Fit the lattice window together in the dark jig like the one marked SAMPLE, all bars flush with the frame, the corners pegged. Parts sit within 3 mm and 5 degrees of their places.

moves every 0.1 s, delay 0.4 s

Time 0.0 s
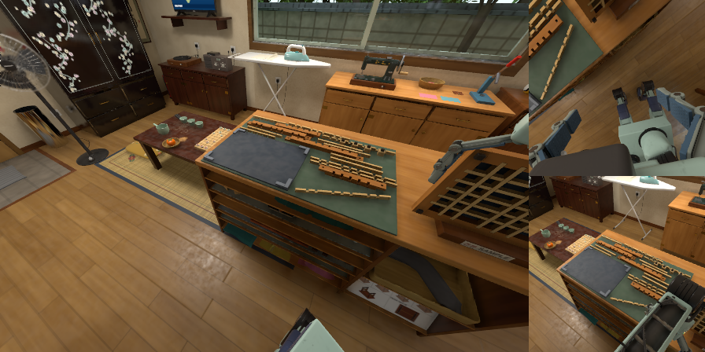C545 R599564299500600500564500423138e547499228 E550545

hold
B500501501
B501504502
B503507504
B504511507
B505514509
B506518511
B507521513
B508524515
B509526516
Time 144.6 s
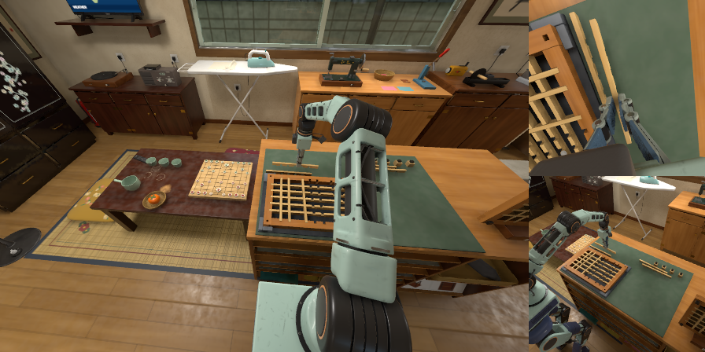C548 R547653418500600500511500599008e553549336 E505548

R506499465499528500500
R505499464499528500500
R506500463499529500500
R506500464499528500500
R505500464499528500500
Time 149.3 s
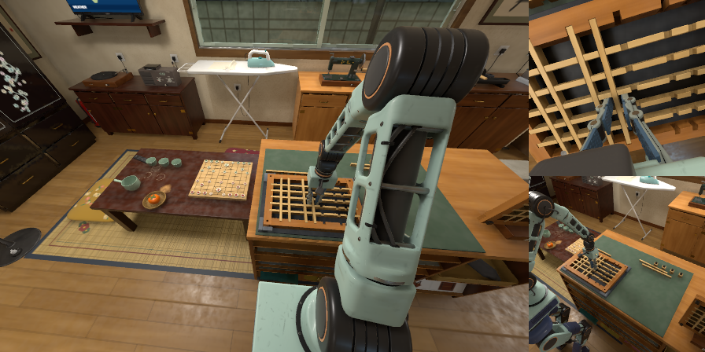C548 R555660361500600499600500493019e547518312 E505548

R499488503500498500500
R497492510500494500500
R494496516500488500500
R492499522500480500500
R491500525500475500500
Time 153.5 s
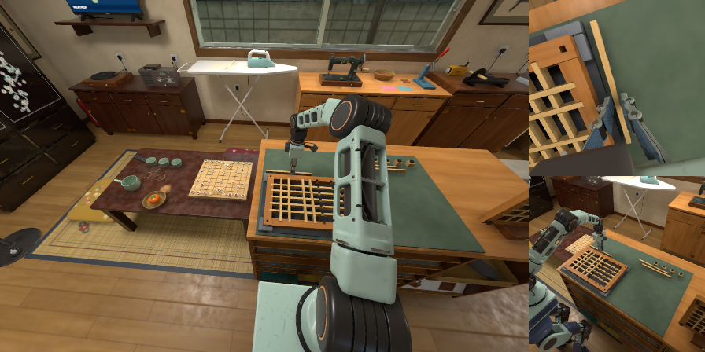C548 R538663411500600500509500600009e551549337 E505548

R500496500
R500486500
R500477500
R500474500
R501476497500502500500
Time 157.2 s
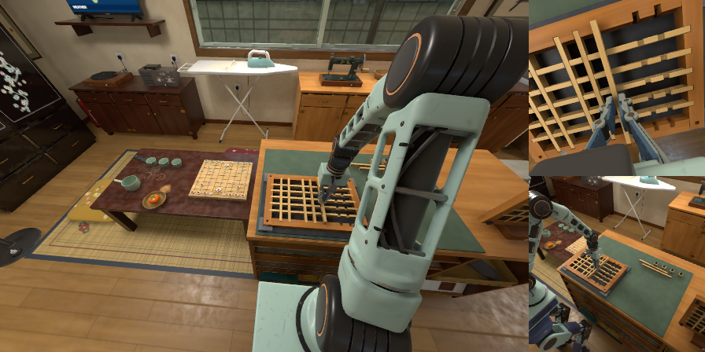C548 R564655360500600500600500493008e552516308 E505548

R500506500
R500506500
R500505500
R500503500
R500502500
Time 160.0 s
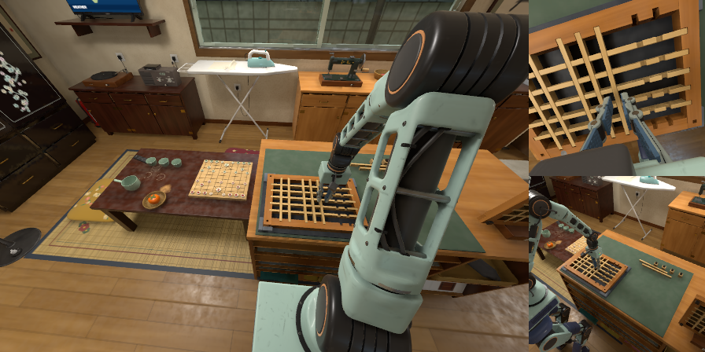C548 R564653361500600500600500493019e551515307 E505548

B500489500
B500485500
B500481500
B500479500
B500476500
B500473500
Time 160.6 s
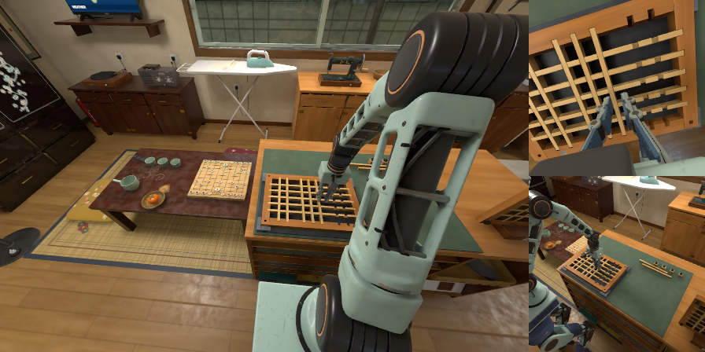C548 R564653361500600500600500493019e553515307 E505548

B500470500
B500468500
B500467500
B500465500
B500463500
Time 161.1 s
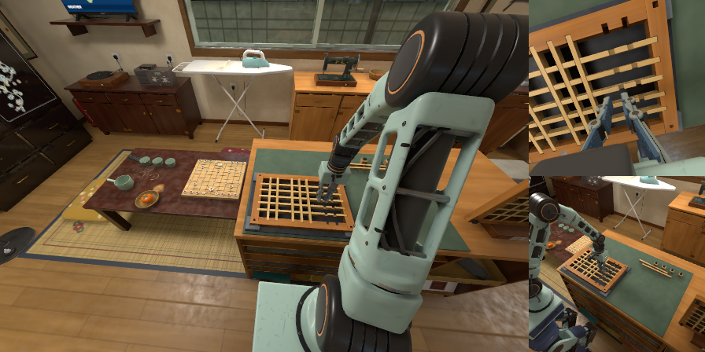C548 R564653361500600500600500493019e553515306 E505548

B500462500
B499462500
B499462500
B500462500
B500462500
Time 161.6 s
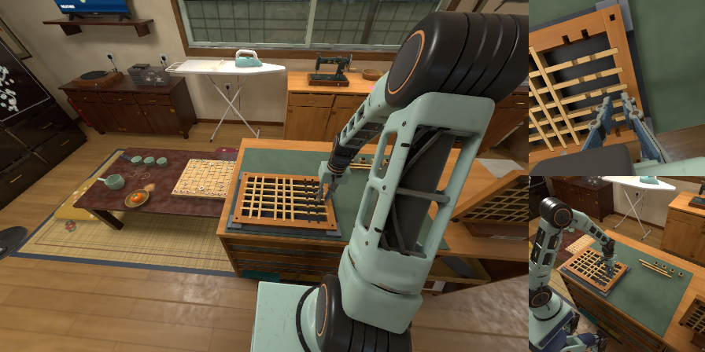C548 R564653361500600500600500493019e553515306 E505548

R500500500 B500464499
B500465499
B500466500
B500468500
B500470500
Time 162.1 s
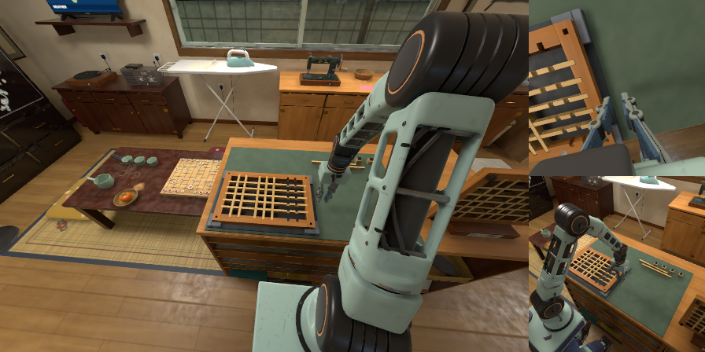C548 R564653361500600500600500493019e553515306 E505548

B500472500
B500475500
B500479500
B500481500
B500485500
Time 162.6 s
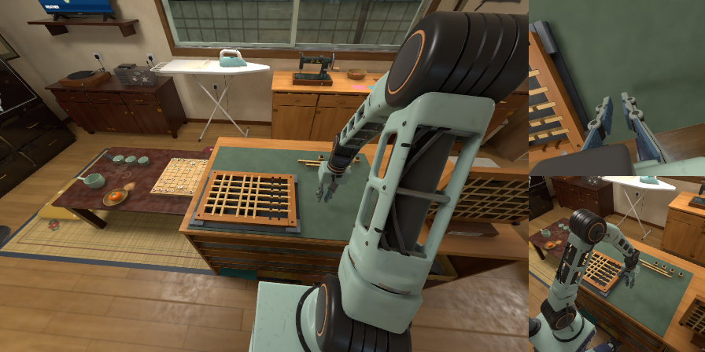C548 R564653361500600500600500493019e551515307 E505548

B500488500
B500492500
B500496500
hold
hold
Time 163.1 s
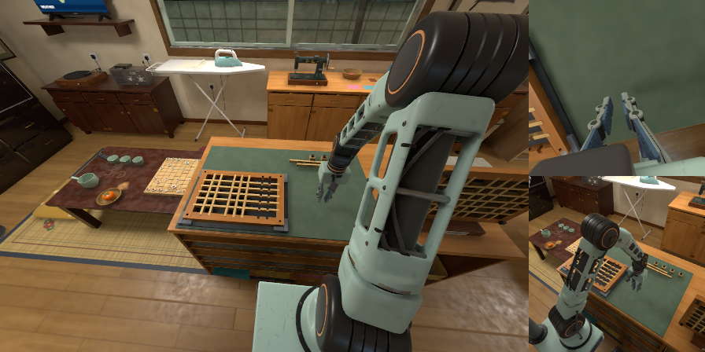C548 R564653361500600500600500493019e552515307 E505548

hold
hold
R499500507500505500496
R497500516500510500500
R494501527500517500500
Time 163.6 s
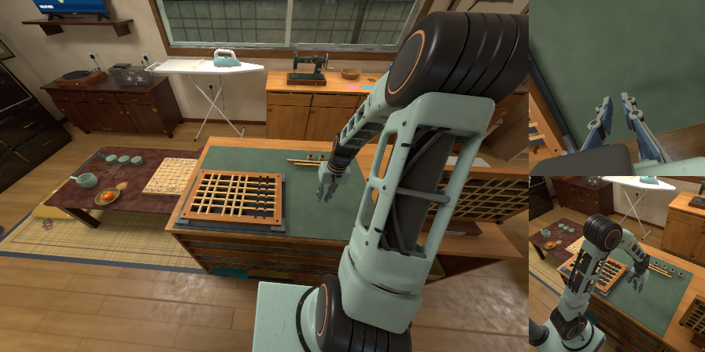C548 R564653361500600500600500493019e551515307 E505548

R494501535500522500500
R492501541501526501500
R492501543501528501500
R492500543501528500500
R491500544501528500500
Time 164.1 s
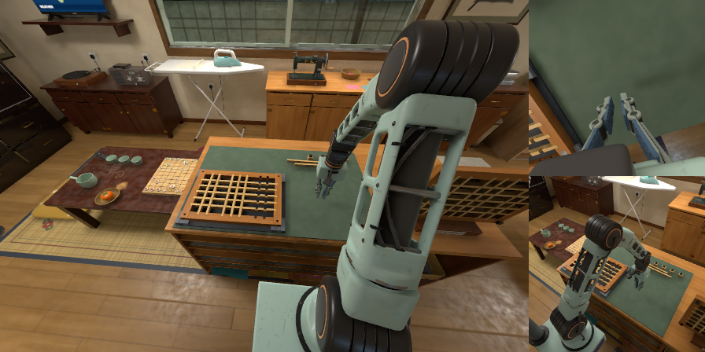C547 R562653372500600500595500469015e549519313 E505548

R491501544501528500500
R492501543501527500500
R491501544502528500500
R491501543502528500500
R492501544501529500500
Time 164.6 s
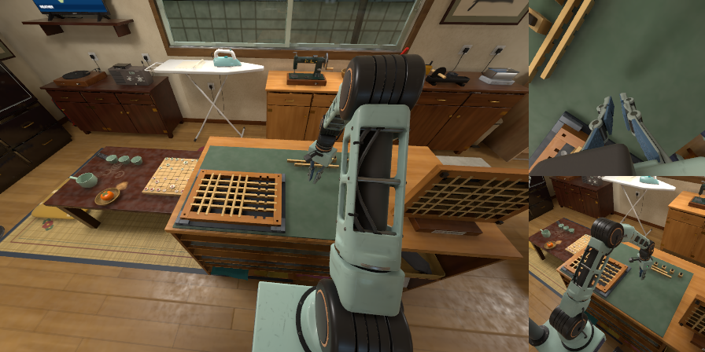C548 R558653395499600501566501425015e542531326 E505548

R492501544501528500500
R493501541502525500500
R493500537502523500500
R494500528502518500500
R497500519502512500500
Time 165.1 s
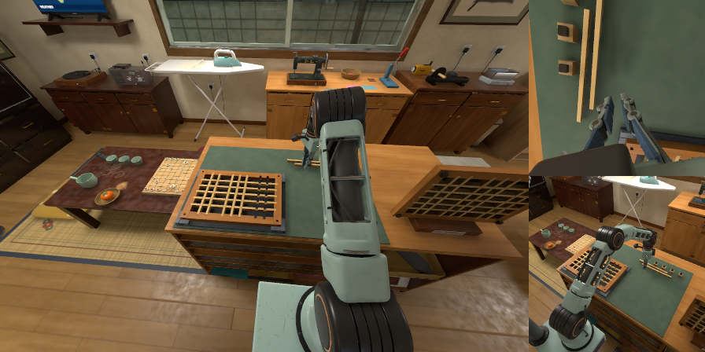C548 R554654419500600502518502402015e537550338 E505548

R499499510501506500500
hold
R500500501
hold
hold
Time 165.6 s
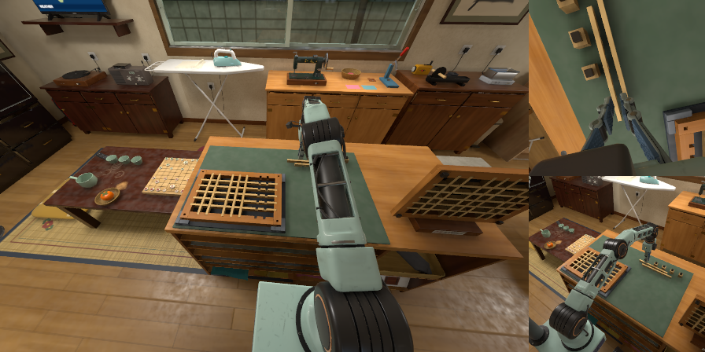C547 R551654432501600503489503401015e538568345 E505548

hold
R500505501
R500510502
R500515502
R500517501
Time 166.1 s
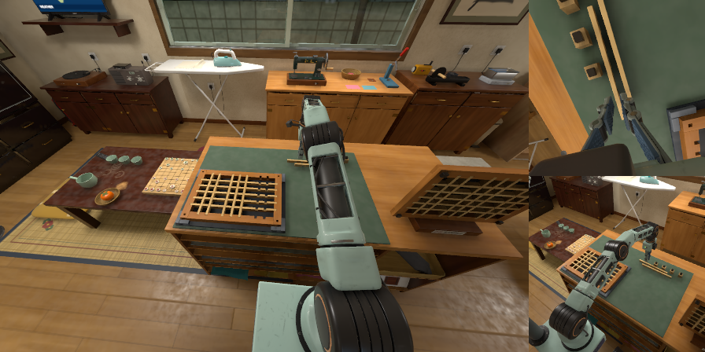C548 R551654433501600503489503401015e538568345 E505548

R500516500
R500512500
R500507500
R500504501
hold
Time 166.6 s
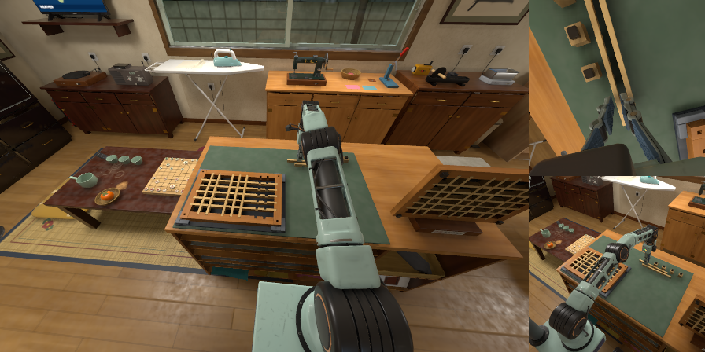C548 R551662433501600503489503401015e538573346 E505548

hold
hold
R501500500
hold
hold
